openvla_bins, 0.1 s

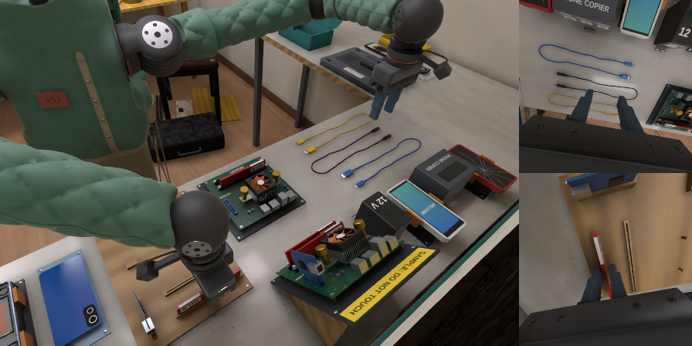R -91 213 567, -4 70 71, -58 -59 55, 16. L 294 -150 739, -4 70 71, -81 40 -43, 44. Camera 583, 3 -70 -71

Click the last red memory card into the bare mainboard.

128 128 128 128 128 128 0 128 128 128 128 128 128 101
